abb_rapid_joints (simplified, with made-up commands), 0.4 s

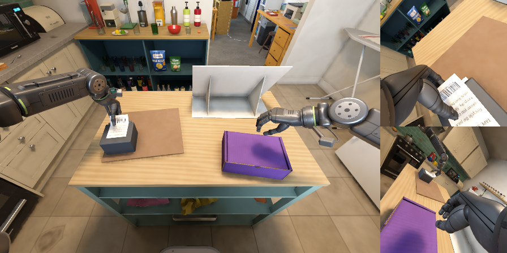R joints 60 81 -64 112 124 -43 -50, 470 -248 1031, 16 30 -94, 44 83 34, 12, tips 12 27 105, 18 52 105, 4 52 105, -11 52 102, -24 54 92. L joints 97 46 -111 73 91 -64 35, 599 313 958, -37 -5 -93, -92 -12 37, 36, tips 10 4 104, 17 -46 106, 4 -44 104, -10 -55 102, -23 -57 92. Torso joints 744. Base. Head 0 47. Camera 133 0 1414, 68 0 -73, 0 -100 0
T_ROB_R: MoveAbsJ [60.0,80.6,-64.2,111.9,124.4,-43.1,-50.4], v10, fine, tool0;
T_ROB_R: g_MoveTo 12.2;
T_ROB_R: Set_thumb [12.4,27.0,104.7];
T_ROB_R: Set_index [17.6,51.9,104.8];
T_ROB_R: Set_middle [3.6,51.7,105.4];
T_ROB_R: Set_ring [-10.5,52.4,102.3];
T_ROB_R: Set_little [-23.6,54.1,92.2];
T_ROB_L: MoveAbsJ [97.4,46.5,-111.2,73.0,90.8,-63.8,35.1], v10, fine, tool0;
T_ROB_L: g_MoveTo 36.5;
T_ROB_L: Set_thumb [9.6,3.9,104.4];
T_ROB_L: Set_index [17.5,-45.9,105.8];
T_ROB_L: Set_middle [3.7,-44.4,104.3];
T_ROB_L: Set_ring [-10.3,-54.9,102.4];
T_ROB_L: Set_little [-23.1,-56.9,91.8];
Set_torso [744.1];
Set_base [0.0,0.0,0.0];
Set_head [0.0,46.9];

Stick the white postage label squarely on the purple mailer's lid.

T_ROB_R: g_MoveTo 12.1;
T_ROB_R: Set_thumb [12.9,27.5,104.0];
T_ROB_R: Set_index [17.6,52.1,104.9];
T_ROB_R: Set_middle [3.6,51.0,105.0];
T_ROB_R: Set_little [-23.5,54.0,92.1];
T_ROB_L: MoveAbsJ [97.4,46.4,-111.2,72.9,90.9,-63.9,35.0], v10, fine, tool0;
T_ROB_L: g_MoveTo 16.7;
T_ROB_L: Set_thumb [13.6,-22.1,104.4];
T_ROB_L: Set_middle [3.7,-44.3,104.3];
T_ROB_L: Set_little [-22.9,-57.0,91.7];
Set_base [-0.1,-0.1,0.0];
